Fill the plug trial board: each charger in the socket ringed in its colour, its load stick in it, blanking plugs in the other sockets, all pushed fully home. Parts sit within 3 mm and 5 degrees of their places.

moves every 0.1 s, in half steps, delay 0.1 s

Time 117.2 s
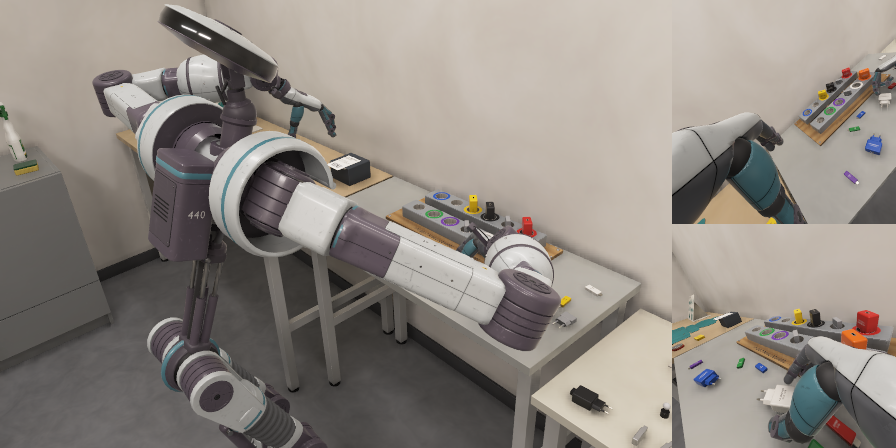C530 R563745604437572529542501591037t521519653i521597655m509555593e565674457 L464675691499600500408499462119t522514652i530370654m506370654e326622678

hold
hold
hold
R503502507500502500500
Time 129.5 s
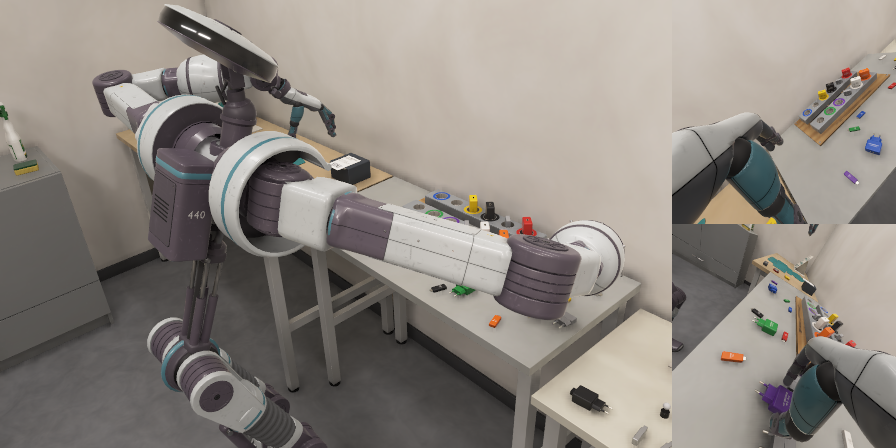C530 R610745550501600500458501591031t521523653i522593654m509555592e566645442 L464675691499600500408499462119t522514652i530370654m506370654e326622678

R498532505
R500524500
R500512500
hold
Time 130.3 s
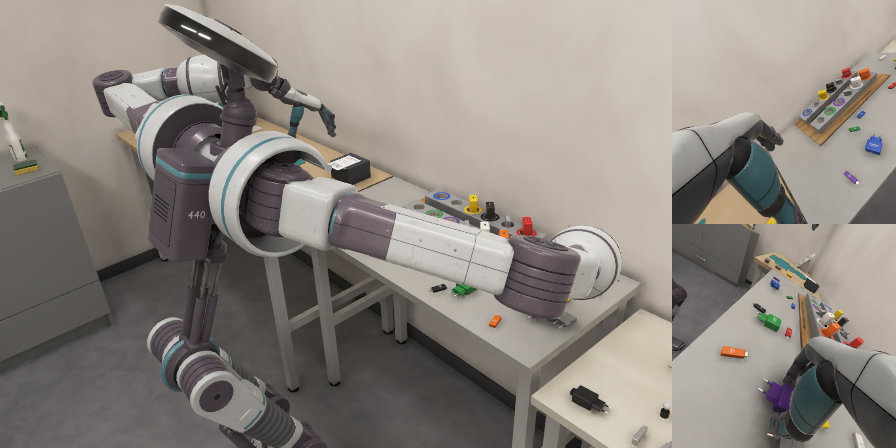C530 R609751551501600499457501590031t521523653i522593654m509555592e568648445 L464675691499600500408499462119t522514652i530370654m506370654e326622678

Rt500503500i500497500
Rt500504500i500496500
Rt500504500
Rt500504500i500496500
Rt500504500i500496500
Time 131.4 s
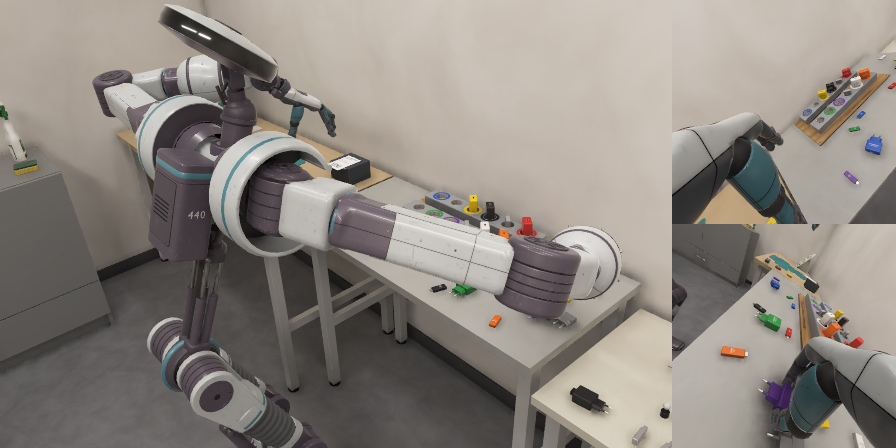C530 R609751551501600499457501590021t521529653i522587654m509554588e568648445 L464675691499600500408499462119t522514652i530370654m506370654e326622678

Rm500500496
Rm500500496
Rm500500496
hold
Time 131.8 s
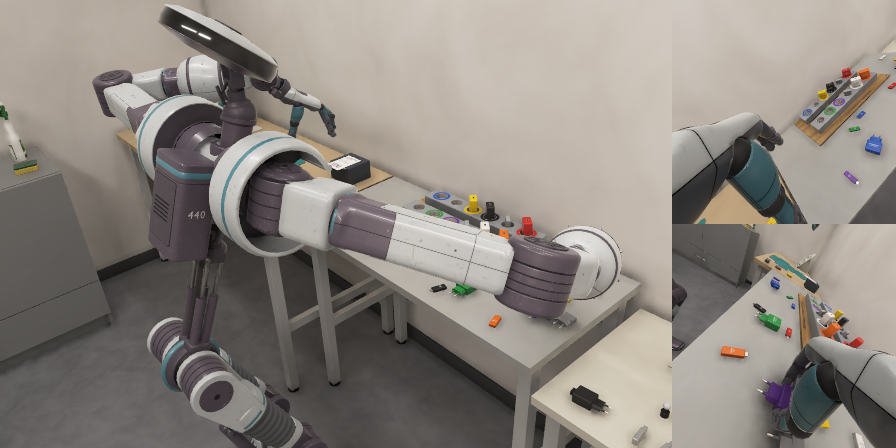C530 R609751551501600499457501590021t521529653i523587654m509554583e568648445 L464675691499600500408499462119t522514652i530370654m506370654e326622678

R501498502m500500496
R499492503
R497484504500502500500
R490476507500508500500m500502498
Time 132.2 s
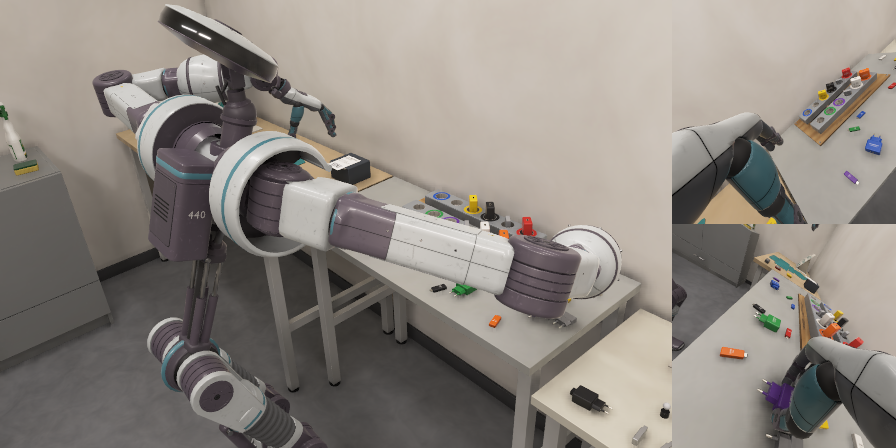C530 R609750551501600499457501590021t521529653i523587654m509554580e568648445 L464675691499600500408499462119t522514652i530370654m506370654e326622678

R480470514500514500500
R465476525500524500500
R456484534500532500500
R447498538500538500500e493484486
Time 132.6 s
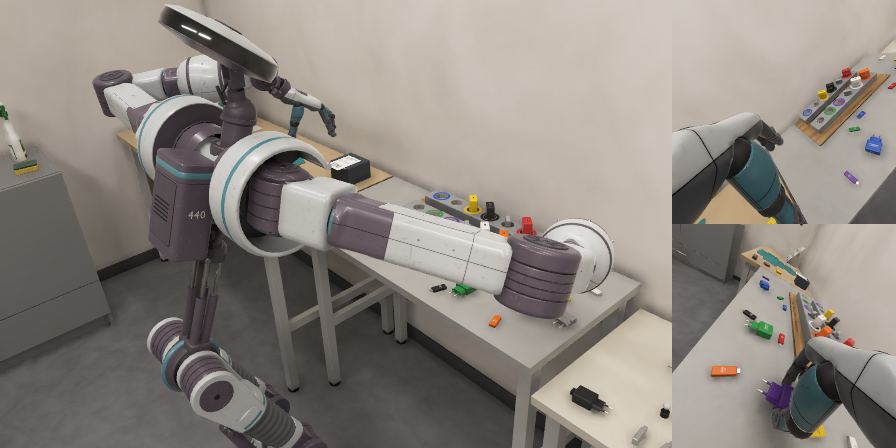C530 R604745555501600498469502595022t521529653i523587654m509556578e566645442 L464675691499600500408499462119t522514652i530370654m506370654e326622678

R445508539502540499500e498480492
R449512537502538499500e502484499
R454516535502532499500
R463514530502526499500t504524494
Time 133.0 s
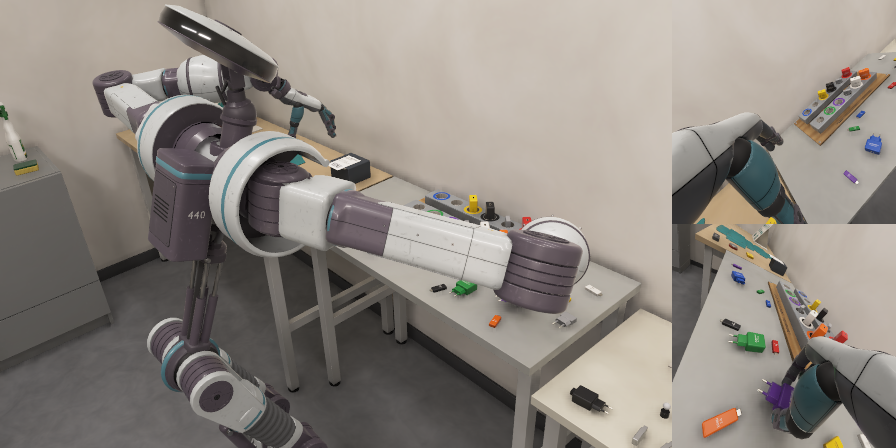C530 R594746562500600498495502600022t521529653i523587654m509556578e566642441 L464675691499600500408499462119t522514652i530370654m506370654e326622678

R469518523502522499500
R479518512500514500500
R488514508500508500500
R497510504
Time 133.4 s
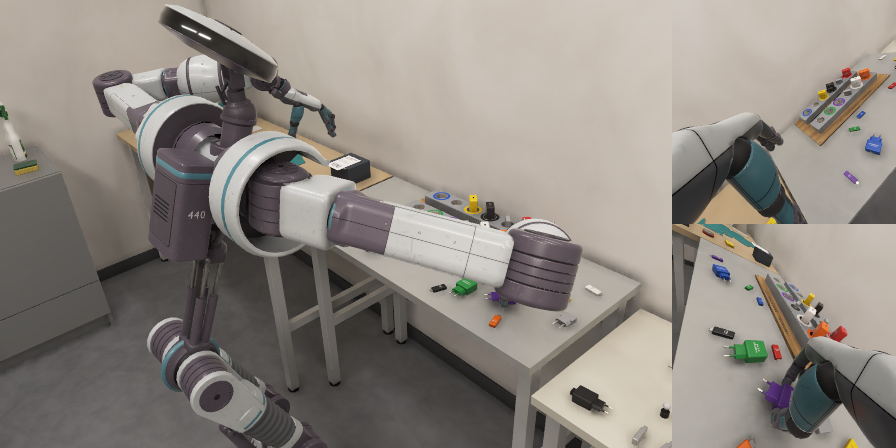C530 R588750567500600498509502600022t522529653i523587654m509556578e567642442 L464675691499600500408499462119t522514652i530370654m506370654e326622678

hold
hold
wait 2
Rt501512498i501488498
Rt501500500i500499500
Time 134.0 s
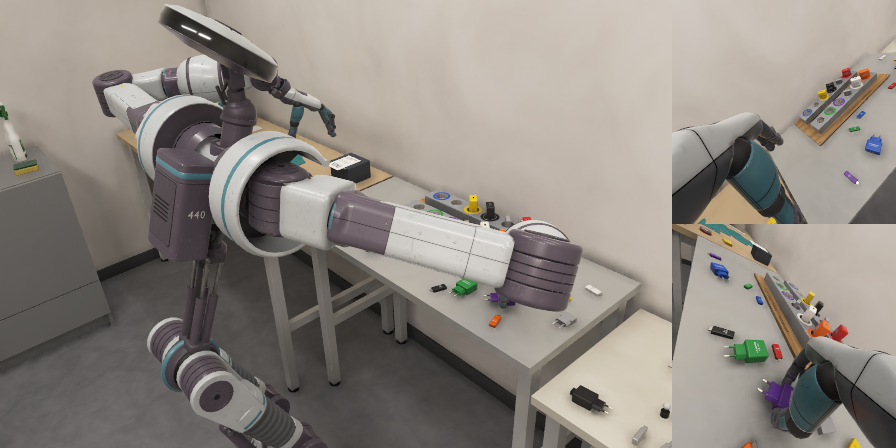C530 R588750567501600499509501600022t522529653i523587654m509556578e567643443 L464675691499600500408499462119t522514652i530370654m506370654e326622678

Rt500499500i500501500
hold
Rt500500499i500501500
Rt500499500
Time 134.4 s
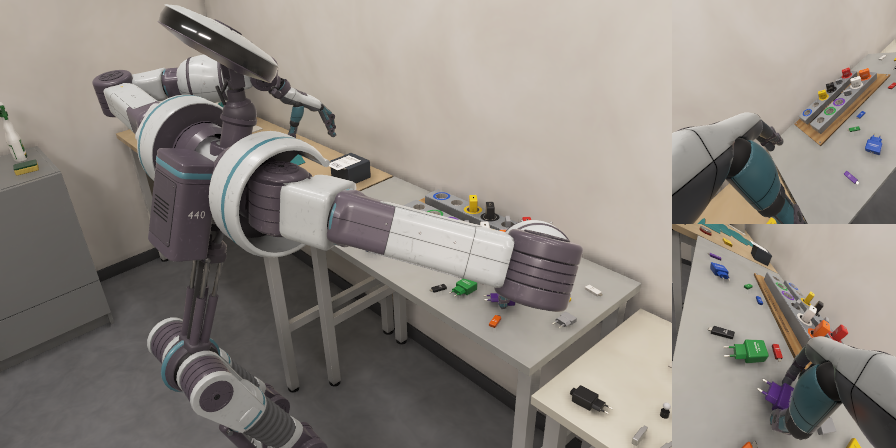C530 R588750567500600499509501600026t522527653i523589654m509556578e567643443 L464675691499600500408499462119t522514652i530370654m506370654e326622678

Rt500497500i500503500
Rt500497500
Rm500500501
Rt499498500i499501500m500499506
Rm500499507
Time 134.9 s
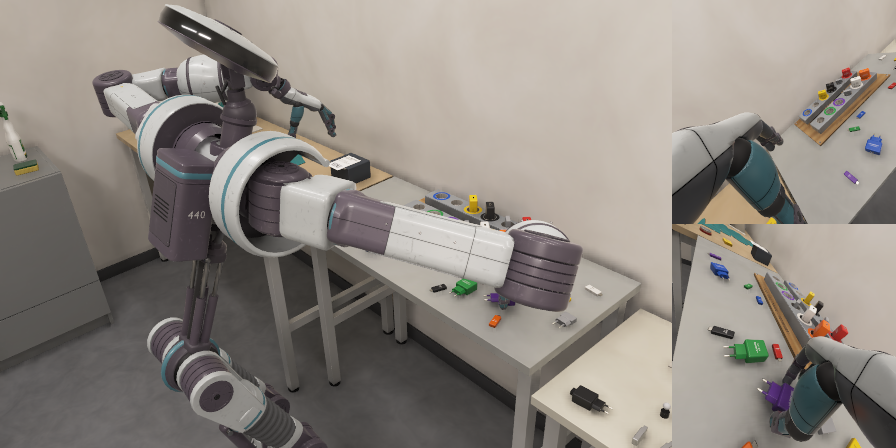C530 R588750567500600499509501600030t522524653i523592655m509556579e567643443 L464675691499600500408499462119t522514652i530370654m506370654e326622678

Rm500500507
Rm500500507
Rm500500507
Rm500499506
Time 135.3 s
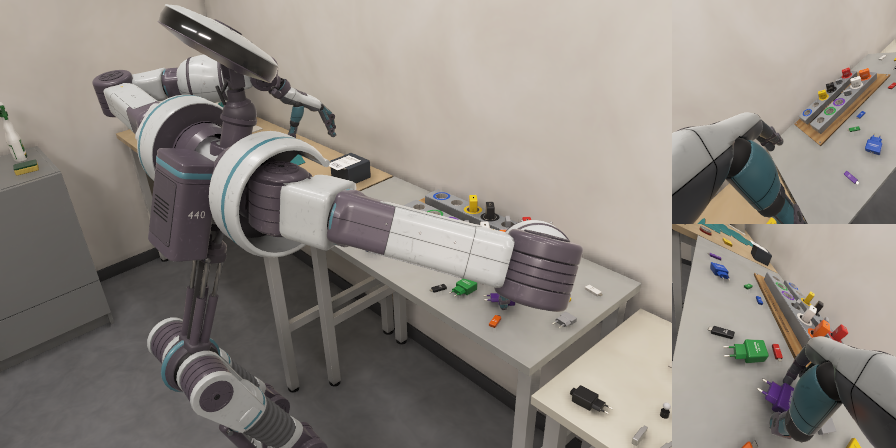C530 R588750567500600499509501600031t522523653i522593654m509555587e567643443 L464675691499600500408499462119t522514652i530370654m506370654e326622678

R500498500t500498500i500502500
R500486500501500502500t500496500i500504500
R502474499501500506500
R507468497501500515500i499503500
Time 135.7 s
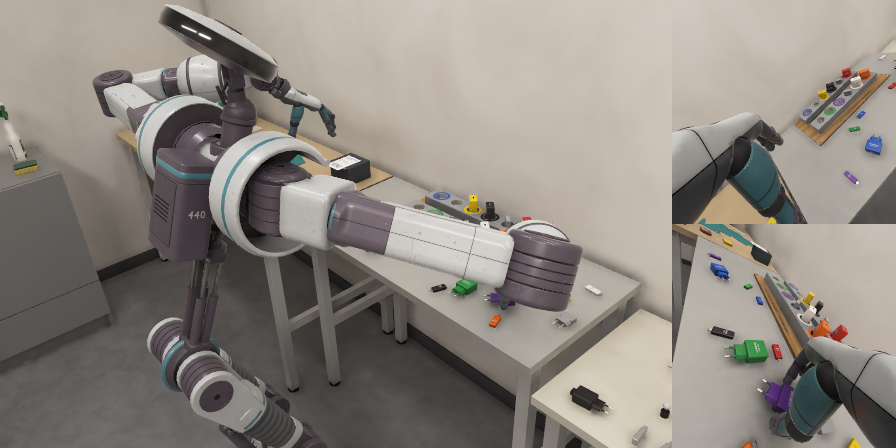C530 R588750567500600499509501600033t521522653i522594655m509554593e567642442 L464675691499600500408499462119t522514652i530370654m506370654e326622678

R513468494503500525500
R516476492504500536500
R516484492503500540500
R519492493504500542500
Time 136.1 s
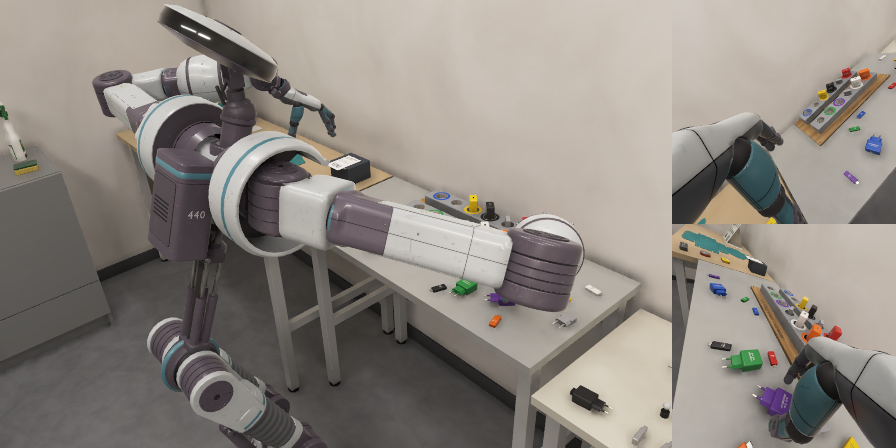C530 R590743566485599500509501600036t521519653i521597655m509554593e567642441 L464675691499600500408499462119t522514652i530370654m506370654e326622678

R519496493504500542500
R516500492505500544500e509526529
R516502492504500542500
R516504492503502540500
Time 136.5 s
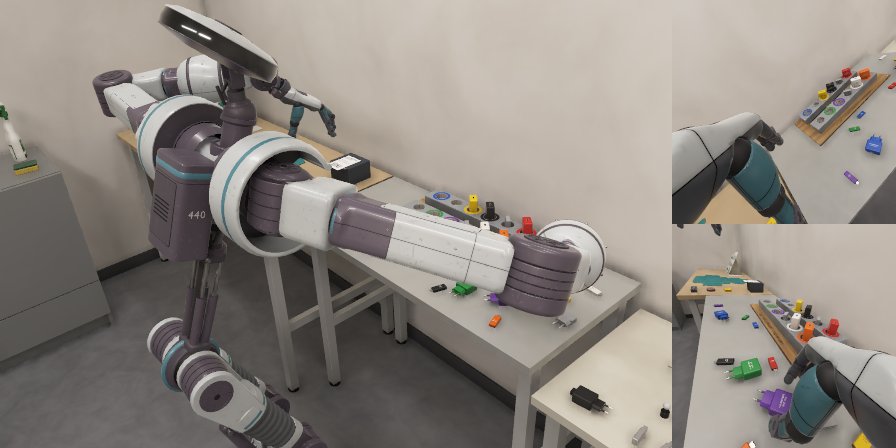C530 R592742565457590503509501600036t521519653i521597654m509554593e568647446 L464675691499600500408499462119t522514652i530370654m506370654e326622678

R514510493504500536500
R511512495503500530500
R509514496502500523500
R505514497501500515500
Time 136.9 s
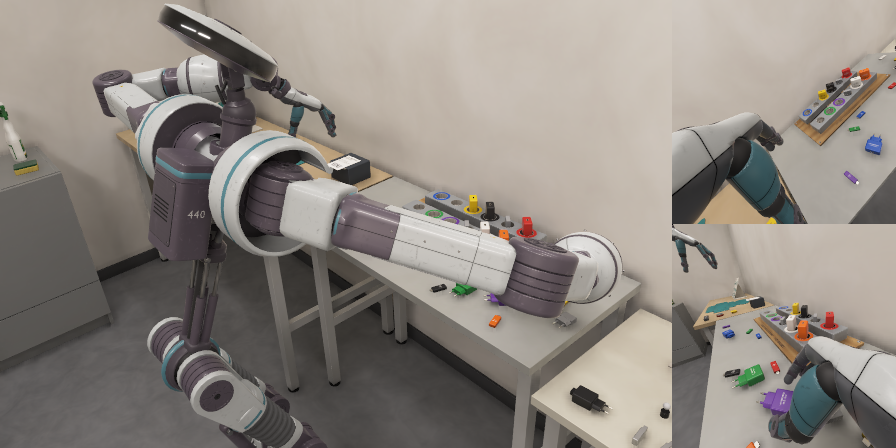C530 R594743563436577505509500600036t521519653i521597654m509554593e570653452 L464675691499600500408499462119t522514652i530370654m506370654e326622678

R502514499500500509500
R500510500
hold
hold
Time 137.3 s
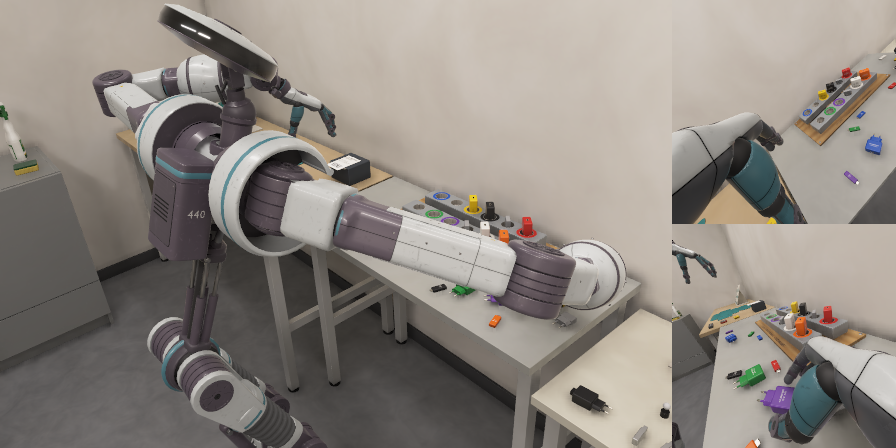C530 R594745563430571506509501600036t521519653i521597655m509554593e570657456 L464675691499600500408499462119t522514652i530370654m506370654e326622678

hold
hold
R502502508500502500500e498512501
R502506514e498520505
R502520514e496530511
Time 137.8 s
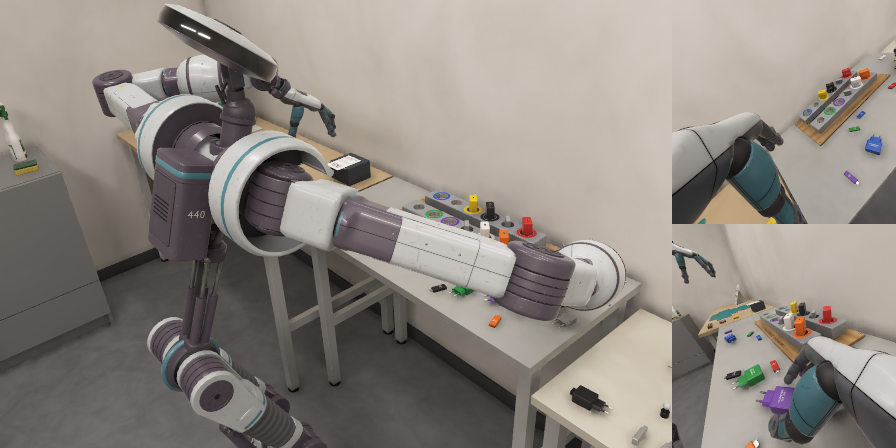C530 R594746564430571506509501600036t521519653i521597655m509554593e570659456 L464675691499600500408499462119t522514652i530370654m506370654e326622678

R503528512502502499500
R501532506
R499522503
R500510500
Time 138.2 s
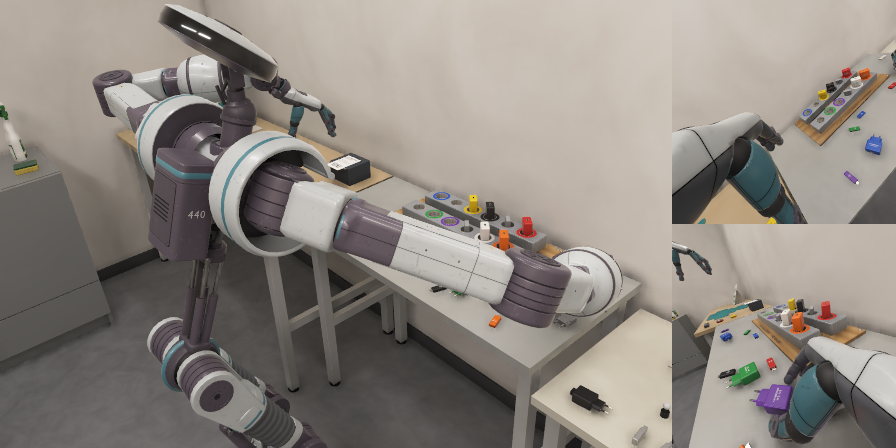C530 R595751566430571507510500599036t521519653i521597654m509554593e569663458 L464675691499600500408499462119t522514652i530370654m506370654e326622678

hold
hold
R500500500t500502500i500498500
Rt500505500i501495500
Rt500505500
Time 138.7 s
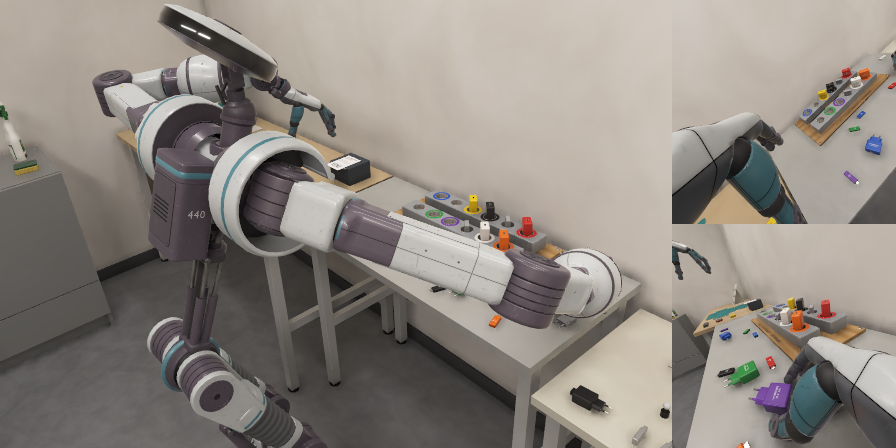C530 R595751566430571507510500599035t522520653i521596655m509554593e569664458 L464675691499600500408499462119t522514652i530370654m506370654e326622678

Rt500504500i501495500
Rt500503500i500495500
Rt500503500
Rt500503500i500496500
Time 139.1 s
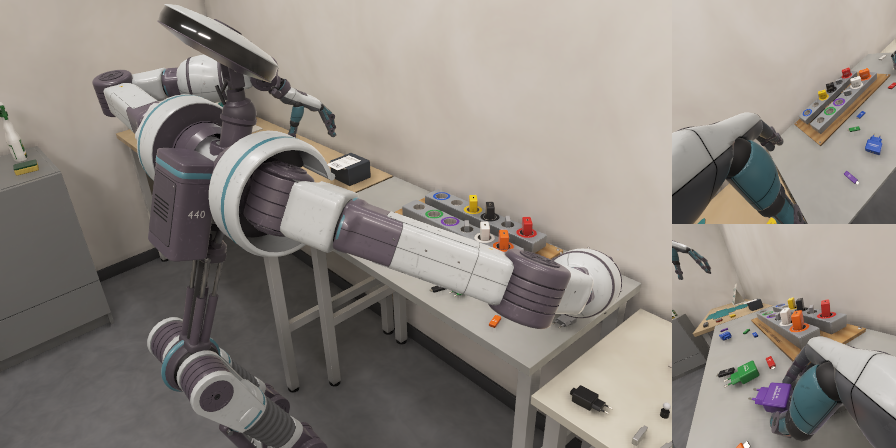C530 R595751566430571507510500599027t521525653i522590655m509554593e569664458 L464675691499600500408499462119t522514652i530370654m506370654e326622678

Rt500503500i501496500
Rt500499500i500499500
Rt500508499i501492499m500500498
Rt501517496i502483496m500499496
Rt502525494i503477494
Rm500500496
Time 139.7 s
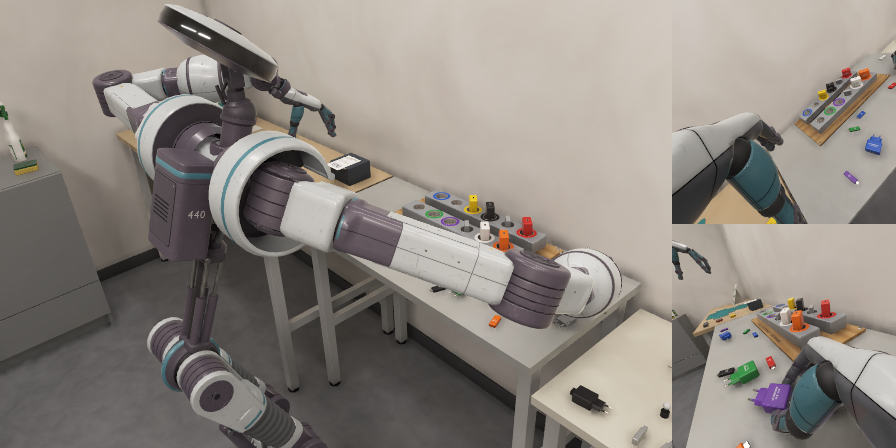C530 R595751566430571507510500599022t521528653i522587655m509554590e569664458 L464675691499600500408499462119t522514652i530370654m506370654e326622678

Rt503524494i504476493m500500496
Rm500500496
Rm500500496
Rt502524494m500500496
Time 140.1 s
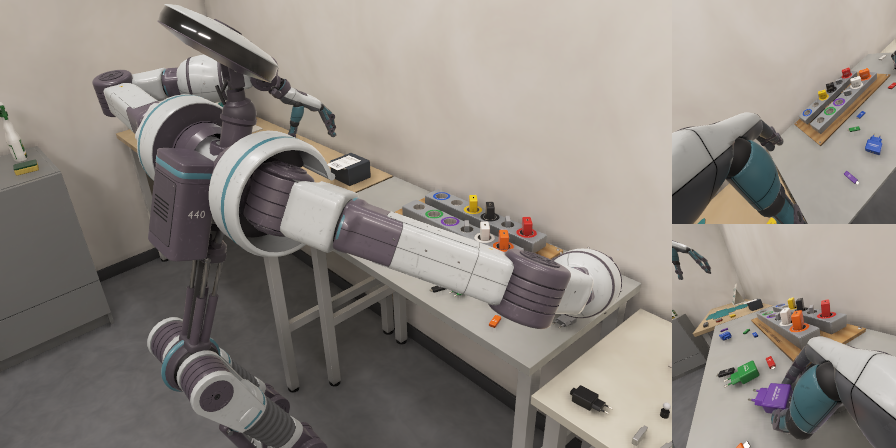C530 R595751566430571507510500599022t521528653i523586654m509554585e569664458 L464675691499600500408499462119t522514652i530370654m506370654e326622678

hold
R500498500m500500496
R500492500
R497478508500500496500
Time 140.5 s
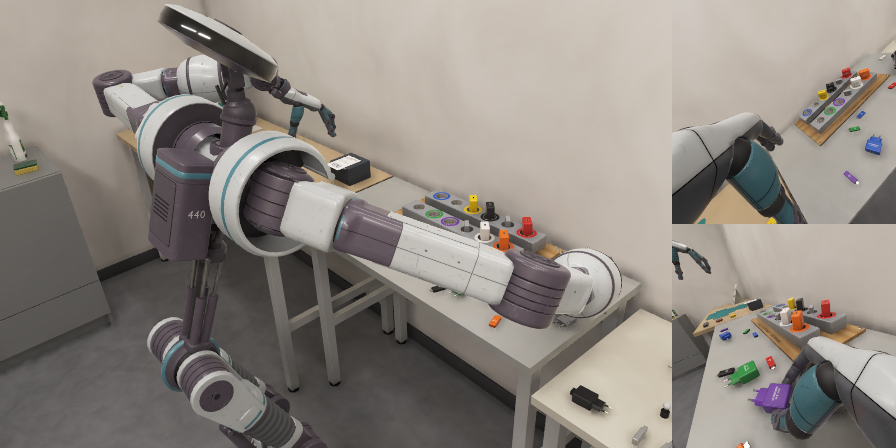C530 R595751566430571507510500599022t521528653i523586654m509554581e569663458 L464675691499600500408499462119t522514652i530370654m506370654e326622678

R495460518498500492500t503524494m500502499
R487444537498500481500
R476436562496500469500e509446487
R467434584496500458500e514436498
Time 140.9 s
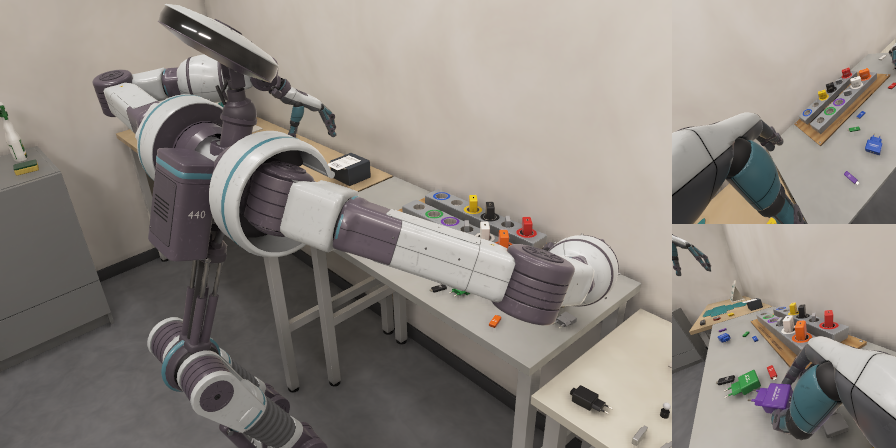C530 R593742573440580506510500599023t521528653i523586654m509556579e570656455 L465675691499600500408499462119t522514652i530370654m506370654e326622678

R464438597494502454500e518436514
R462446602494502450500e521438530
R462454602494502450500e526436545
R463460599494500450500
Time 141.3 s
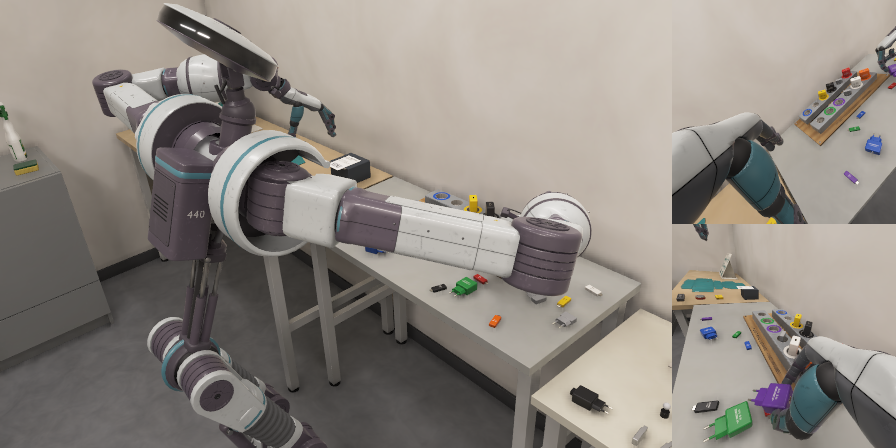C530 R587732590466594503511501599023t521528653i523586654m509556579e573647458 L464675691499600500408499462119t522514652i530370654m506370654e326622678

R463464595496500453500e526436570
R464466592496500453500e523438582
R463472590496500453500e520456590
R464474594495502452500
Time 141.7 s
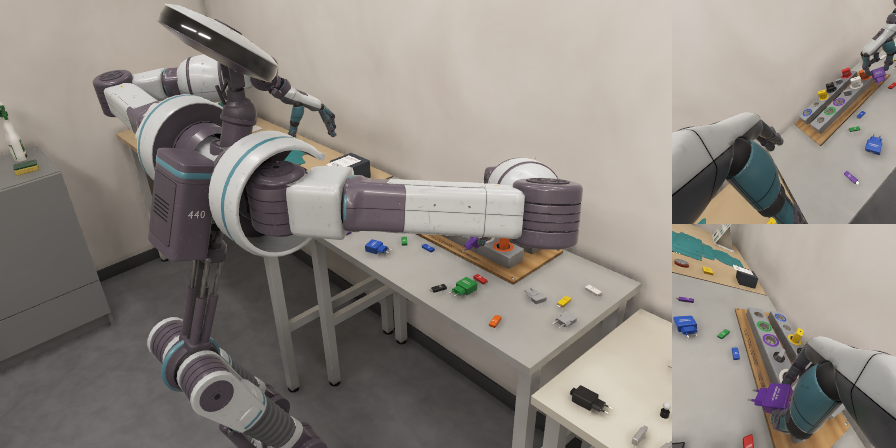C530 R581725609497600500512501599023t521528653i523586654m509556579e578634472 L464675691499600500408499462119t522514652i530370654m506370654e326622678

R464476598494502450500
R463476606492502446500
R461480611492502444500e501504648
R460484612493502442500e491502661
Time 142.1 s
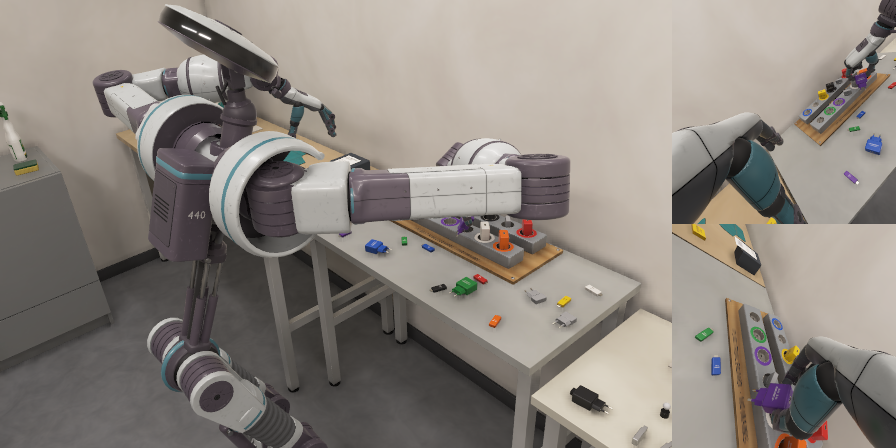C530 R575719631535593495512500599023t521528653i523586654m509556579e581632501 L465675691499600500408499462119t522514652i530370654m506370654e326622678

R461490606494500445500e480504660
R464502597494500450500e472512652
R473508579494502459500e469516627
R479522559495502467500e470522600
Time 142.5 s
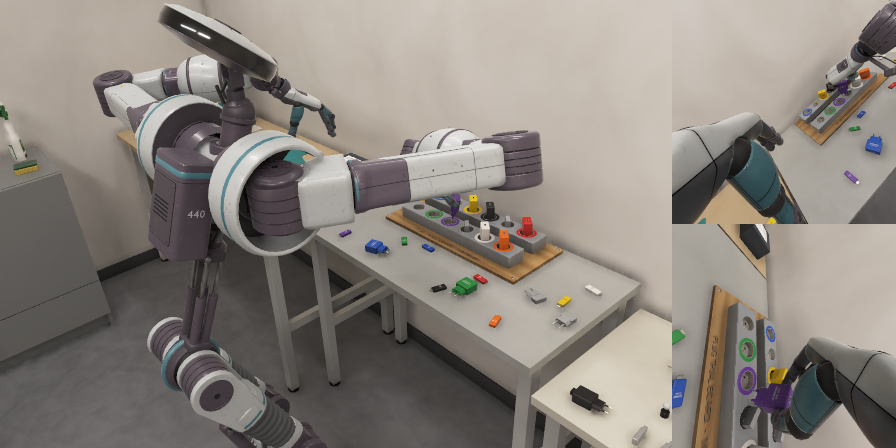C530 R569717649562578493512499599023t521528653i523586654m509556579e578633524 L464675692499600500408499462119t522514652i530370654m506370654e326622678

R489526534497502479500
R496526515497500488500
R501518502t504524494i503477494m500500499
hold
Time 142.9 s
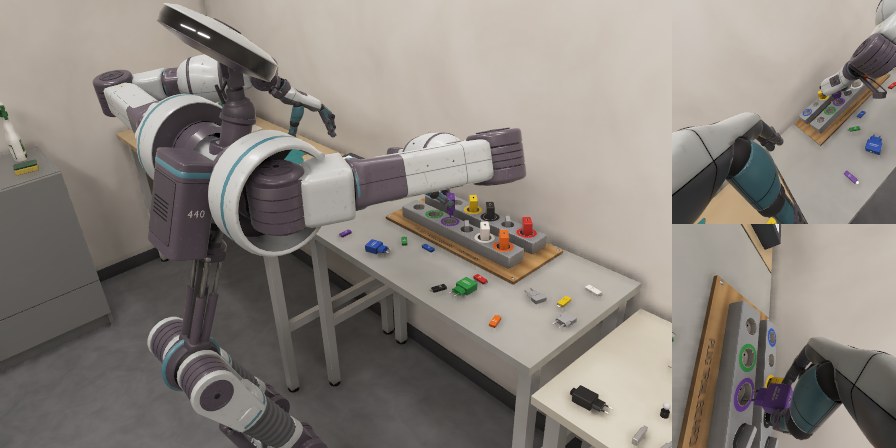C530 R567721656571570491513500599023t522528653i523586654m509556579e573637539 L464675691499600500408499462119t522514652i530370654m506370654e326622678

hold
hold
hold
R500508500500498500500t502527493i504474493
R498516501t503529492i505472492
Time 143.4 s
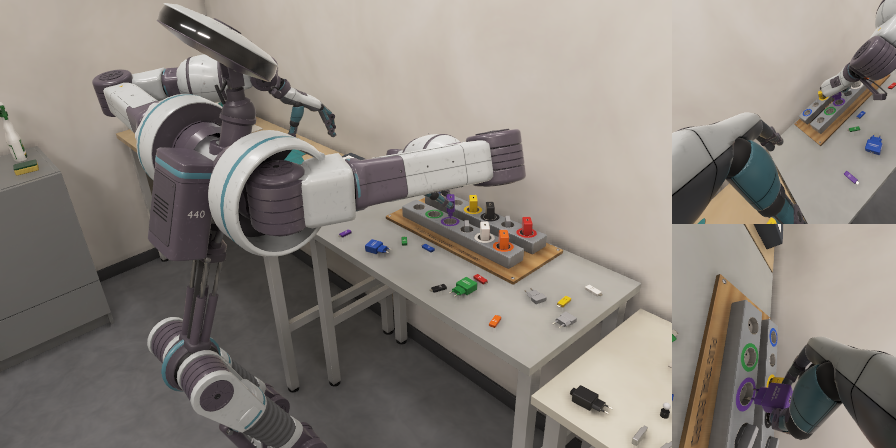C530 R567722656571569491513500599023t523528653i522586654m509556578e573637539 L464675691499600500408499462119t522514652i530370654m506370654e326622678

R499526498500498500500t503530492
R500530500
R500530500i504471491e499514503
R500522500i503471491e498508505
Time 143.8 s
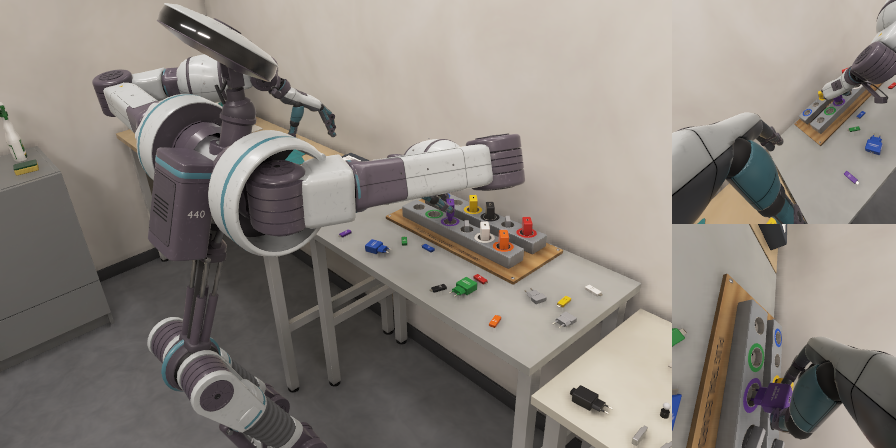C530 R567727656571569492512500599022t523529653i524586655m509556578e573641539 L464675691499600500408499462119t522514652i530370654m506370654e326622678

R500512500
hold
hold
hold
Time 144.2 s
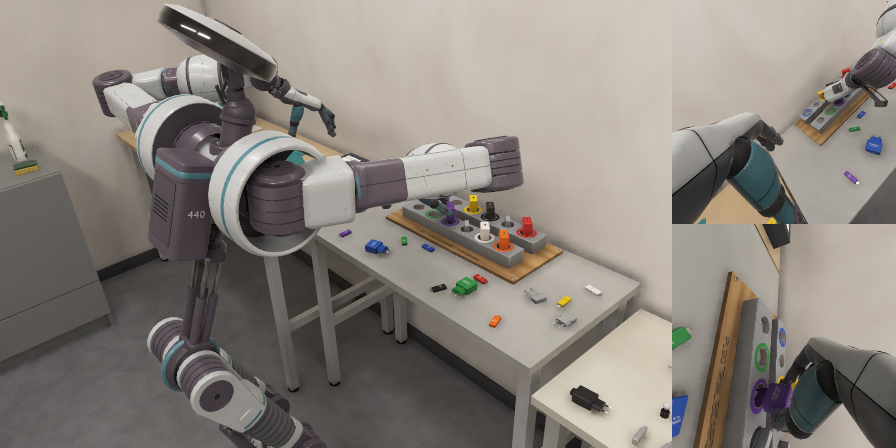C530 R567729656572569492512500599022t522529653i522586655m509556578e573641540 L464675691499600500408499462119t522514652i530370654m506370654e326622678

R500510500
R500516500
R499522498
R501522497
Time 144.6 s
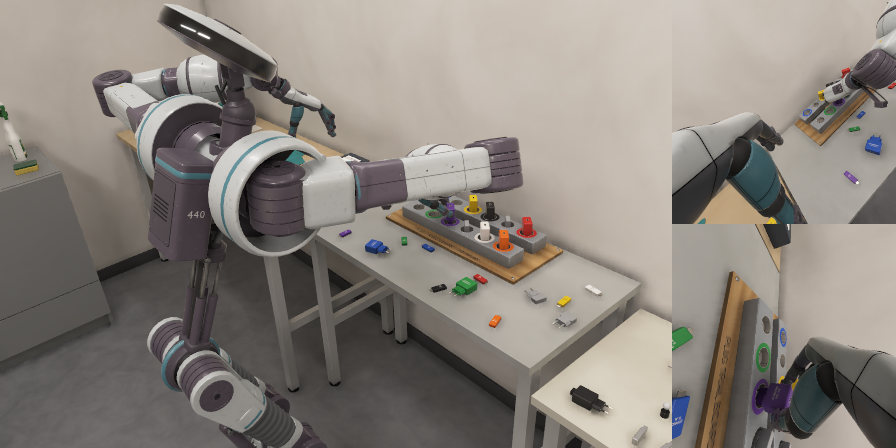C530 R567731656571569492512500599022t522529653i522586655m509556578e573643540 L464675691499600500408499462119t522514652i530370654m506370654e326622678

R501520497
R502522495
hold
R504512498
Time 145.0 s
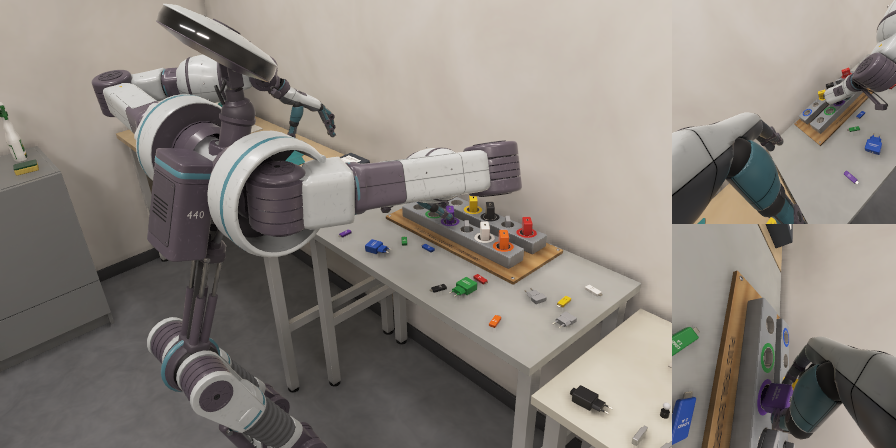C530 R567732655572569492512499599022t522529653i522587655m509556578e572644540 L464675691499600500408499462119t522514652i530370654m506370654e326622678

R502508499
R503502501
hold
hold
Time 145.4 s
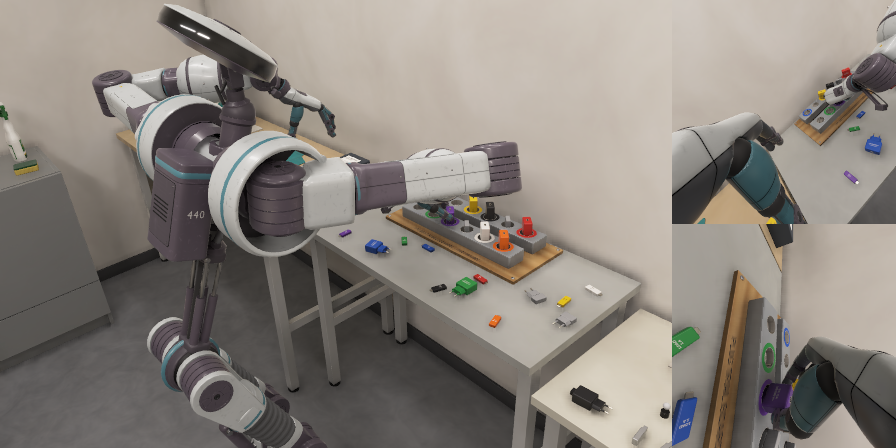C530 R567732656572569492512500599022t522529653i522586655m509556578e572644540 L464675691499600500408499462119t522514652i530370654m506370654e326622678

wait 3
Rt502515497i502485497
R503502501t499500500i500499500
Rt500499500i500501500
hold
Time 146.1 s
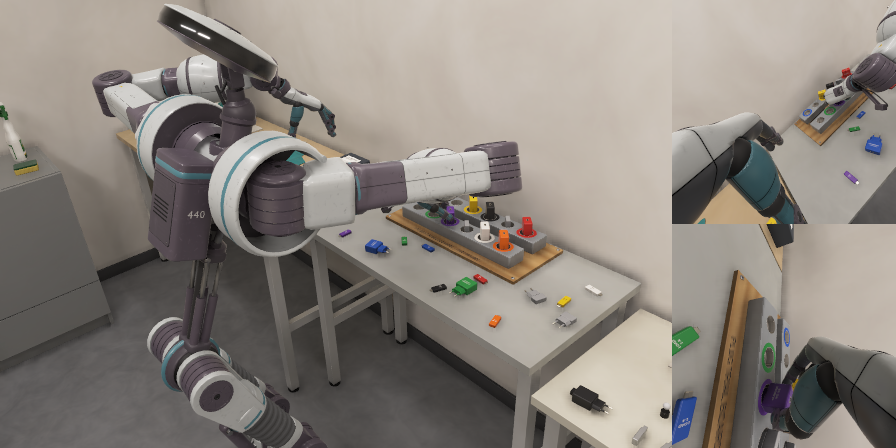C530 R567732656571569492512500599023t522528653i522587655m509556578e572644540 L464675691499600500408499462119t522514652i530370654m506370654e326622678

Rt501500500i500501500
R500498500t500499500
R500488500t500496500i499504500m500500501e502486499
R503474496501500502500t500494500i499506500m500499506e506476493
R508448485502504508500t500496500m500499507e513464476
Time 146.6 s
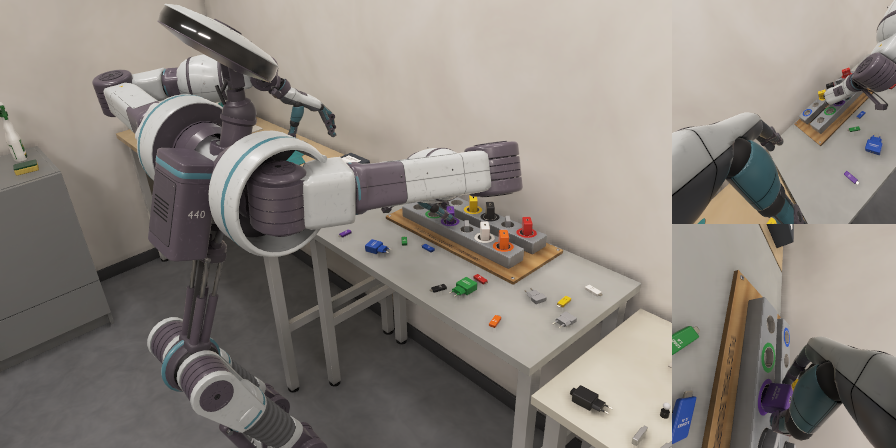C530 R567732656571569492511500599027t522525653i522590655m509556578e573643540 L464675691499600500408499462119t522514652i530370654m506370654e326622678

R514432469501510517500i500502500m500500507e520458453
R529428444504520527500m500500508e526460424
R542440421509526538500m500500507e530468393
R552462403512532545500e530486371
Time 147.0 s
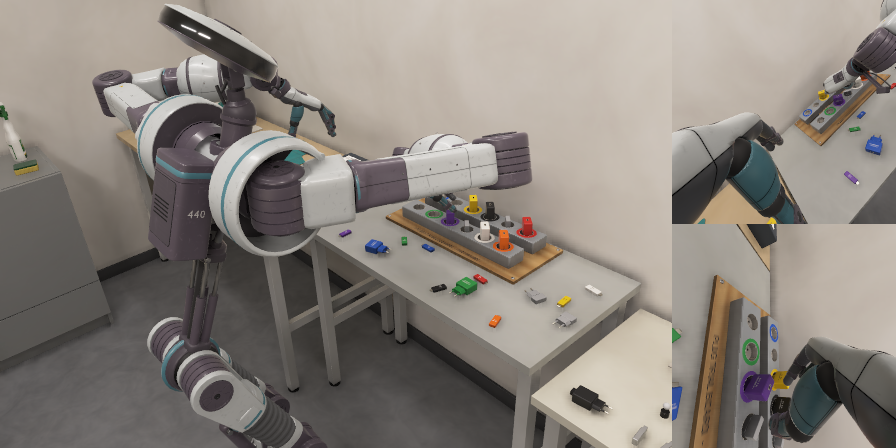C530 R570720650564576489518500598033t522521653i521595655m509555587e576636531 L464675692499600500408499462119t522514652i530370654m506370654e326621678

R557478396516534548500m500500503e524498358
R557494391518536549500e515512352
R557504391520536548500e505518350
R557512390524534546500e495520348
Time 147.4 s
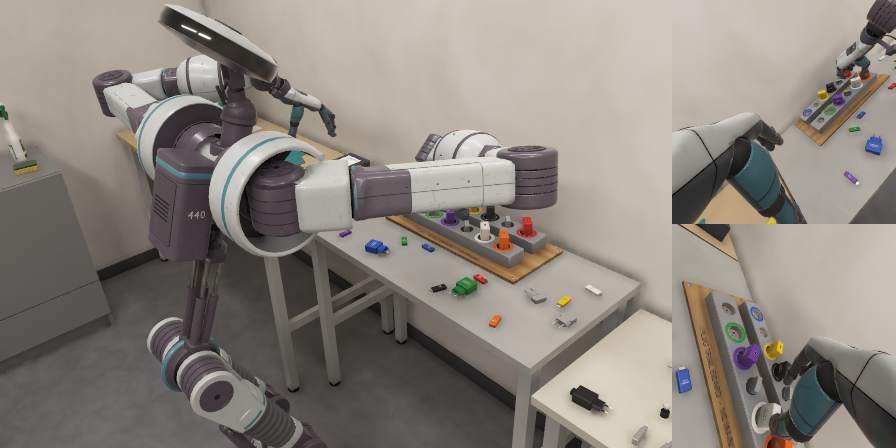C530 R580716627529595487543499591033t522521653i522594655m509555593e581636496 L465675691500600500408500462119t522514652i530370654m506370654e326621678

R555518390526534545500e486522348
R557522390528534542500e475524348
R557526390532534540500e464524353
R554530389533534538500e457522357
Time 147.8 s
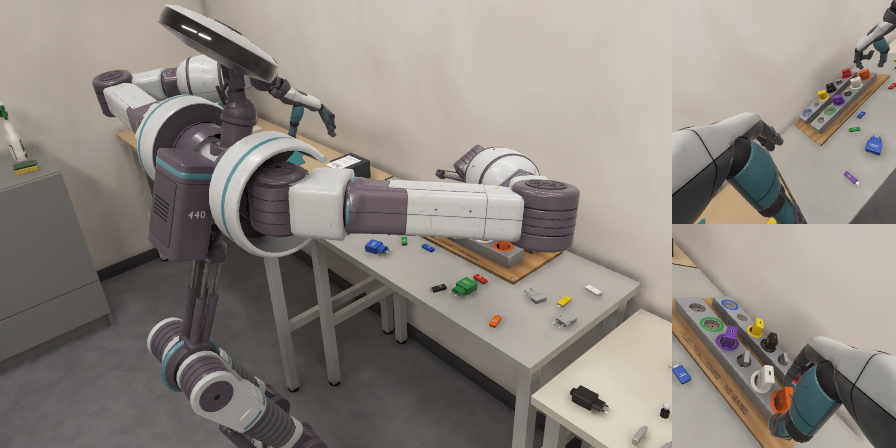C530 R588719608501600500560500580033t522521653i522594655m509555593e579639474 L464675691500600500408500462119t522514652i530370654m506370654e326622678

R552534389535534537500e450520365
R550540390538534533500e446518375
R551540392540532530500e442512386
R547552394540532528500e445514402
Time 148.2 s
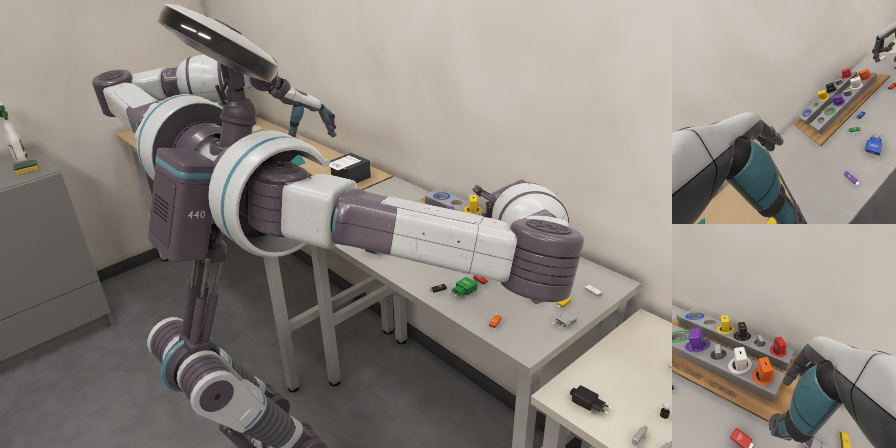C530 R598725588479594526578500563033t522521653i522594655m509555593e569643446 L464675691500600500408500462119t522514652i530370654m506370654e326621678

R547554398540530523500e449512420
R540562411535526519500
R532562427529522515500
R521562450520516510500
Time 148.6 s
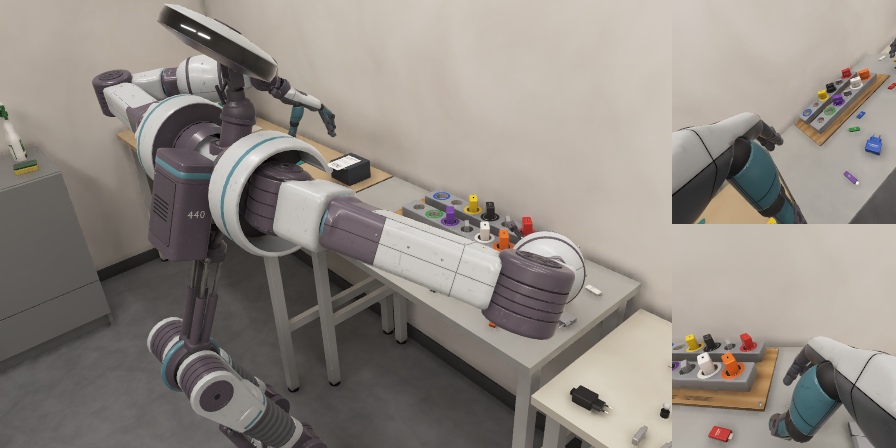C530 R608736567473578557590499544033t522521653i522594655m509555593e558646428 L464675691499600500408500462119t522514652i530370654m506370654e326621678

R514554469514510507500
R507540486
R504526494503504501500
hold
